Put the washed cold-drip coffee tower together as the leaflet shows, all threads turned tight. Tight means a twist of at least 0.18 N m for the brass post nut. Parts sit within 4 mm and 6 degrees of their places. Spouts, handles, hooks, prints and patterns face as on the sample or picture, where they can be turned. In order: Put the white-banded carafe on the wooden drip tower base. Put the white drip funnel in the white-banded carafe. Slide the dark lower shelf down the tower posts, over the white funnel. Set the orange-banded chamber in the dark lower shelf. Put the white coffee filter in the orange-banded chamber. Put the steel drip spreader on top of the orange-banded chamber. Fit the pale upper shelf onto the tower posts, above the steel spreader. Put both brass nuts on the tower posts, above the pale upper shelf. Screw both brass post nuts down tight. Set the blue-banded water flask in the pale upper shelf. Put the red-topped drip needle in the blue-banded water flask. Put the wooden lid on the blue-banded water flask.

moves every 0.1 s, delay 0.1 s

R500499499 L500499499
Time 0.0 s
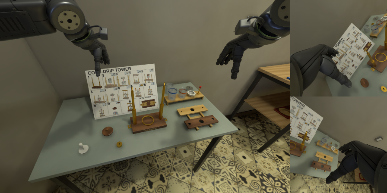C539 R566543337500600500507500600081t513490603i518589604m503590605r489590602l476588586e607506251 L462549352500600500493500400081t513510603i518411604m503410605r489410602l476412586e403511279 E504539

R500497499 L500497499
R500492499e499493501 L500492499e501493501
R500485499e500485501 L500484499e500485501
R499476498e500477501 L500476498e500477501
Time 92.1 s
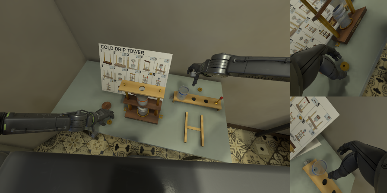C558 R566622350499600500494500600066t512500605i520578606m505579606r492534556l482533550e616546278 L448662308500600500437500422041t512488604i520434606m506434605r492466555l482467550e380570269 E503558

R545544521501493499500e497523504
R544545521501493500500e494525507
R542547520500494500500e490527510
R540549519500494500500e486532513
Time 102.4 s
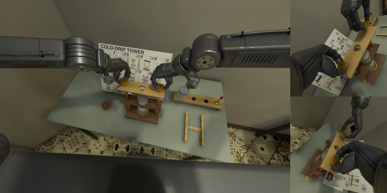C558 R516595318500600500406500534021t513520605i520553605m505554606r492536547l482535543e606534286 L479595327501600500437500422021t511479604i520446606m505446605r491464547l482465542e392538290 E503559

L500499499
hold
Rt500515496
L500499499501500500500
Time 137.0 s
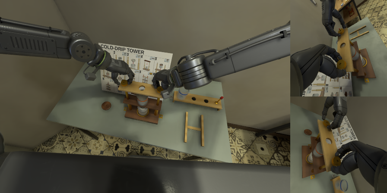C558 R517600318502600500437501578032t512517604i521561605m505562605r492535549l482534545e596518289 L479600328498600501406499465032t513483604i520439605m505439605r492465549l482467545e399518290 E503559

R499499499500466501500l500500503 L500499498500466499500l500500503e492516501
R498499500500469501500r500500502e484476496 L500499500501469499500r500500503l500500503e489527504
R499499501501471501500 L500498501501470499500r500500503e491529506
R499498502501472501500l500500501e512522504 L500499501501470499500r500500502
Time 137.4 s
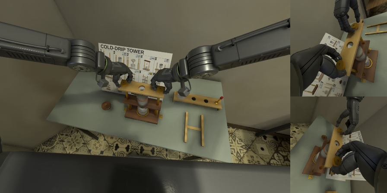C558 R517600318502600499411502545033t512517604i520562605m505562605r492534552l482534548e594512287 L479599327499600500427499431032t512483604i520438605m505438605r492466553l482467548e397525291 E503559

R500500500501463500500r499500503l501499502e531563509 L501499501501462500500l501500501
R502500498499450500500 L502499500501450500500r500500501
R504500498499439500500r500500502 L503499500501439500500e543488531
R502499498499433501500 L502499499501434500500e565469532
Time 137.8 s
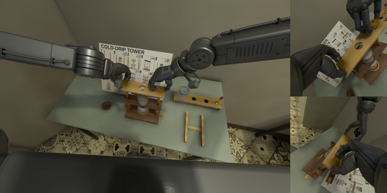C558 R517600319503600500400503500033t513517604i520562605m505562605r491534555l482533550e601533291 L479600327500600499468499405032t512483604i520438605m505438605r492466555l482467549e403527298 E503559

R499498498499445502500 L499499499501446500500e563462522
R498498497499466502500 L498498499502467501500
hold
hold
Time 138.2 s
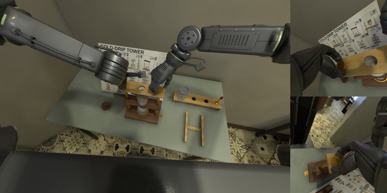C558 R517599318500600500417500444033t512517604i520562605m505562605r492534556l482533550e596540296 L479599327500600501525501403032t513483604i520438605m505438605r492466556l482467549e419518303 E503559

hold
hold
hold
hold
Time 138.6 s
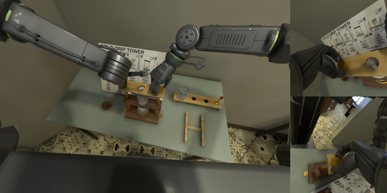C558 R517600318501600500417500444033t512517604i520562605m505562605r492534556l482533550e596540296 L479599327500600501526501403032t513483604i520438605m505438605r492466556l482467550e419517303 E503559

L499501499
hold
hold
hold
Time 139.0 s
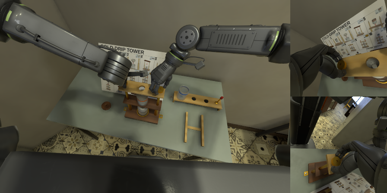C558 R517600318501600500417501444033t512517604i520562605m505562605r492534556l482533550e596540296 L479600327500600501526501403032t513483604i520438605m505438605r492466556l482467550e419518303 E503559

Rt500501500 Lt500499500
Rt500506500i500494500m500494500 L500500499499500500500t500494500i500506500m500506500e501498500
R500500499500503501500t500511500i500489500m500489500 L500500499499503500500t500489500i500511500m500511500e501495498
R500500499500514501500t500505500i500498500m500498500 L500500499499514500500t500496500i500502500m500502500e491496494
R500500499500529500500t501510497i499497499m500497498r500500498l500500498 L500499499500528499500t501491497i499502499m500502498r500500498l500500499
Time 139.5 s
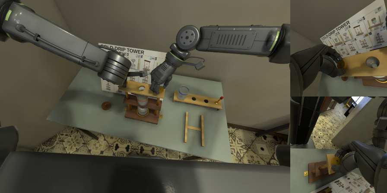C558 R517600318500600500414500448023t512521605i520556606m505556606r492534556l482533550e597540295 L479600327500600500521500402022t512479605i520444606m505445606r492466556l482467550e419516302 E503559

R500500499501544500500t502516495i499496498m500495497 L500500498500544499500t502484495i499505498m500503497l500500498e455516482
R499500499501553500500t502516495i499493498m500492497r500500497 L500499498500554499500t501483495i499507498m500506497r500500497e442535477
R499499499500553501500t502516496i499491498m500490497l501500498 L499499499501554499500t500484495i499507498m500508497l500500498e443541475
R499498499500549501500r500500498 L498499500501549499500t499488497m500508498r500500498l501500498e456532477
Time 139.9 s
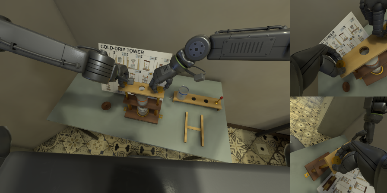C558 R517600319501600501400501510021t512523604i521556605m505556605r492534553l482533548e602531289 L479600327500600499459499409020t514476604i519444605m505443604r492466553l482467547e402525296 E503559

R499498499500543501500t502516495m500492497r500500498l501500498e490460492 L499499500501543499500t499486496m500509498r500500498e471522481
R500498498500533501500i498493498r500500498l500500498 L499499500501534499500i499508498r500500498l500500498
R499499498499524501500e501500499 L499499500500525499500t499485495m500509497r500500498l500500498
R499499499500519501500r500500498l500500498 L500499500500519500500t498485495r500500498
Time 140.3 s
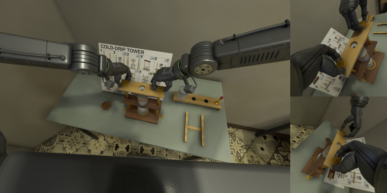C558 R517600318501600500410501544021t512523604i520556605m505556605r492534551l483533546e600521287 L479600327500600500429500430020t514476604i519444605m505444605r492466551l482467545e394530291 E503559

R499499499500517501500e507516502 L500499500500516500500
R500499499500517500500t504517495r499500498l500501498 L500499500500515500500i500507498m500508497r500499498l500499499
R500499499500516500500 L499499499500515500500
R499499499500516500500 L499499499500515500500
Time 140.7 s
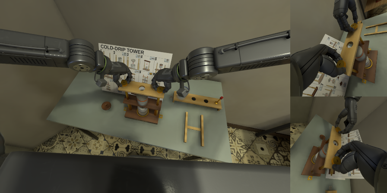C558 R517600318500600500421500561021t512523604i520556605m505556605r492533549l482534544e602526287 L479600327500600500417500445020t514477604i520444605m505444605r492466549l482466544e394529290 E503559

R499499499500518500500r500501499l500501499 L499499499500518500500e500505501
R499499499500528500500 L500499499500528500500t497484495r499499499l500499499
R499499499501539500500 L500499500500540500500
R499499499501550500500e472501522 L500499500499550500500
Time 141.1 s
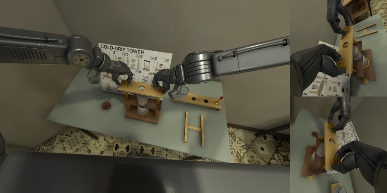C558 R517600318500600500449501586020t512523604i520556605m505556605r492534548l482535543e600529290 L478600328499600500402499480020t514477604i520444605m505444605r491465548l482465543e393532291 E503559

R499499499500557500500e452481525 L500499499499557499500
R499499499500561500500t503516495i499492498r500501499e432461523 L500499499499562499500
R499499499501563499500e419447516 L500499499499564498500
R499499499501564499500e410444505 L500499499499564499500
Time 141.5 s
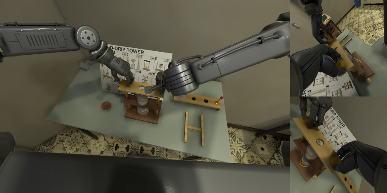C558 R517600318499600499509501600020t512524604i520556605m505557605r492535547l482535543e581519298 L478600328499600501409499541020t514476604i521444605m505443605r491465547l482465543e399540298 E503559

R500499499501564498500e409447493 L501499499499564499500e546496532
R500498499501551499500e428461488 L501498499499551500500t497486495r500499499e542487525
R500498500501531499500 L501498498499530500500
hold
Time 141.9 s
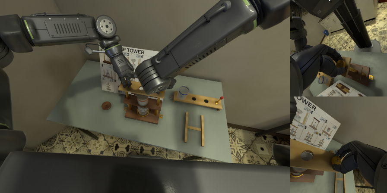C558 R517600318500600500565500576020t511524604i520556605m505557605r492535547l482535543e557505296 L479600328501600500449500586020t512476604i520444605m505443605r491464547l482465543e412538306 E503559

Lt499488497i499505499m500508497
L502498499500501501500t499490498i499503500m501507498
R501499499 Li499503499
Rt505516495m500491497r500501500 L501499499m500506498
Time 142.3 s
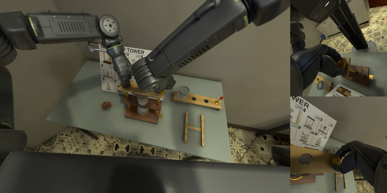C558 R517600318500600501567499574020t511524604i520556605m505557605r492535547l482535543e555505296 L479600328500600500452500587021t512477604i520444605m506443605r491464547l482465543e413538307 E503559

Rt504511497i499494498m500494498 Lt499492498i499503499m500504498
Rt501503499i500498499m500498499r499500500 Lt500498499i500501500m500501499e503496501
R501499500500495500500t499499500i500501500m500501500r500499500 L501499499500495500500t500501500i500499500m500499500
R501499500500475500500t499499500i500502500m500502500 L501499499500475500500t500502500i500499500m500499500e486494491
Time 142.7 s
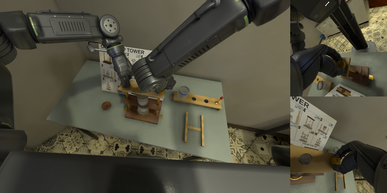C558 R517600318500600500564500577023t511521604i521557605m505558605r492535547l482535543e555505295 L479600328500600500448500586024t512478604i520443605m506441605r491464547l482465543e413537306 E503559

R501499499500453500500t500499500i500502500m500502500e539502497 L500499498500454500500t499502500i500498500m500498500
R501499498500438500500t500499500i500503500m500503500 L500499498500439500500t500502500i500497500m500498500
R501499497500433500500t499498499i500504500m500503500e570514493 L501499498500433500500t500504500i500496500m500496500
R501499497500431500500t499498499e582530491 L502499499500431500500e468484469
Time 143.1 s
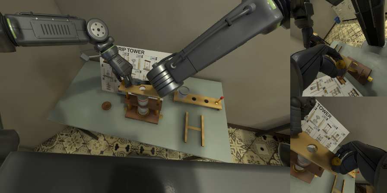C558 R517600318500600500500500600029t511519604i521560605m505561605r492535547l482535543e571506294 L479600328499600500405499532030t512481604i520439605m506438605r491464547l482465543e402534299 E503559

R502499498500433500500t500497500r500500501l500500501e585543488 L502499499500432500500t500503500m500498500r500500501l500500501
R502499499501442501500r500500503l500500502e571543486 L502498499500442499500m500501500r500501503l500501503e495464481
R503500500501452501500t501499500i499501500m500501500r500499503l500499503e550533486 L502498498501452498500t501501500m500501500l500501502e510456488
R502500500501458501500t501500500r500499505l500498505e532521488 L501498497500460499500r500502505l501502504e514464494
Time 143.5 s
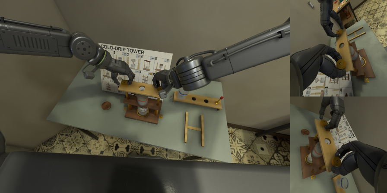C558 R517600318501600500442501582033t511517604i521562605m505562605r492535549l482534545e595518290 L478600328499600500404499470033t512483604i520438605m506438605r491465549l482466545e398522291 E503559

R500500499500462501500l500499503 L500499497500463499500r500500503l500501502e505486497
R500499499500464501500l500500503 L500499498500464499500r500500503e494513501
R499499500500465501500r500500502e491481497 L500499500501464499500r500500503l500500501
R499498502501466501500e502505501 L499498501501464499500r500500502
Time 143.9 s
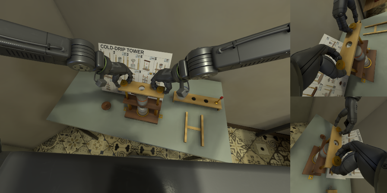C558 R517600318501600499410501544033t512517604i520562605m505562605r492534554l482534549e597516287 L479600327499600499429499429033t513483604i520438605m506438605r492466554l482467547e398521291 E503559

R498499502501462501500r500500502l501499502e519543506 L500498501501460500500r500500502l501500501
R500499500500452500500l501499501e523569511 L502498501501452500500r500500501l500500501
R503500498500443500500 L503499500501443500500l500500501
R503499497499435501500 L502499499501437500500r500501501l500500501e551488532
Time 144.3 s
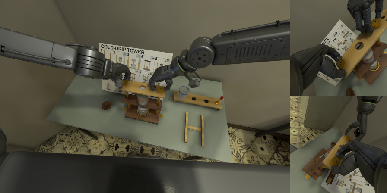C558 R517600319502600500400502498033t512517604i520562605m505562605r492534555l482533550e602533290 L479600328500600499471499404033t513483604i520438605m506438605r492466555l482467548e403524296 E503559

R500499497499439502500 L500499499501440500500l500500501e562473527
R498498497499458502500 L499499499501459501500
R498499497500479502500 L499499499501479501500
R499499498 L499499498l501500501
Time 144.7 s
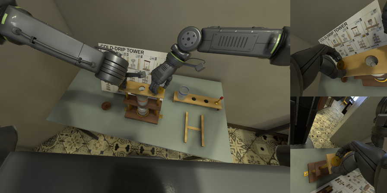C558 R517600318500600500416500445033t512517604i520562605m505562605r492534555l482533550e596542295 L479600327500600500524500403033t513483604i520438605m506438605r492466556l482467549e418518302 E503558

hold
hold
R500500499500500499500m500499500 Lt500499500m500501500e504494499
R500501498t500506500i500494500m500494500 Lt500494500i500506500m500507500e506491498
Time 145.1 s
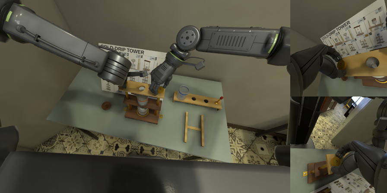C558 R517600318500600500417500444033t512517604i520562605m505562605r492534555l482533550e596542296 L479600327500600500526500403033t513483604i520438605m506438605r492466556l482467550e420517303 E503559

R500500498500501499500t500511500i500489500m500489500 L500500499t500489500i500511500m500511500e507491498
R499500498500502499500i500489500m500490500 L500500499500502500500t500493499i499503500m500503499r500500499e505491497
R499499499500506500500t501505499i500500499m500499499 L499499499500506500500t502483495i499506498m499505497r500500498l500500498e500494496
R499500499500511500500t503517495i499497498m500496497r500500498l500500498 L499500499500511500500t503473489i498510496m499509495r500500497
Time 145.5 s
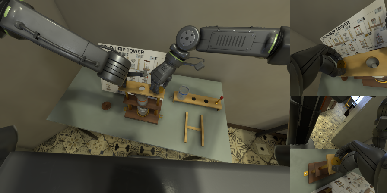C558 R517600318501600500416500446022t512520605i520555606m505555606r492534555l482533550e596541296 L479600327500600500523500403022t513478604i520443605m505444605r492467555l482467550e421514302 E503559

R500500499500521500500t504528488i498492496m500491494 L500499500500521500500t503472489i498512496m499511495e478506493
R500499499500532500500t504529488i498490497m500490495r500500497 L500499500500532500500t503472488i498515495m500513495r500500498l501500498e463518490
R499499498501545500500t505529488i498486496m499487495l501500498 L500499500500545500500r500500498e445534484
R499499498501553500500m499486495r500500498 L500499499500553499500m500512496r500500498l501500498e438545478
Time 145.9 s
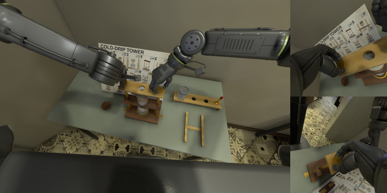C558 R517600318502600500401502486020t512523604i519556605m505555604r492534552l483533547e601538292 L479600327499600499482499402020t512477604i520444605m505445604r492467552l483467547e410518299 E503559

R499499498501554501500r500500498l501501498 L499499499500554499500r500500498l500500498e446539475
R499499497500551501500m500488495r500500498l500500498e498463489 L499499500501551499500e461529478
R500499497500549501500e501489495 L500500499500550499500t504473489m500513495r500500498l500500498e474521483
R500500497500550501500r500500498l500500498 L500500499500552499500
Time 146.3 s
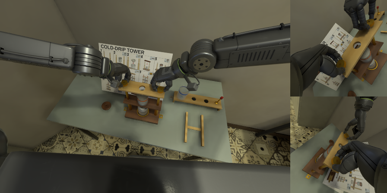C558 R517600318502600500408502539020t511523604i519555605m504555604r492533550l483533545e603526287 L479600327499600499433498426019t513476604i520443605m505445605r492467550l482467545e395530291 E503559

R499499498501554501500 L500499499500554499500e492515496
R499499499502557501500 L500499499501556499500r500499498l500499499
R499499499502559501500m500486494r499501499l500501499e474508523 L500499498501557499500
R499499499502560500500e457491528 L501499498500559498500
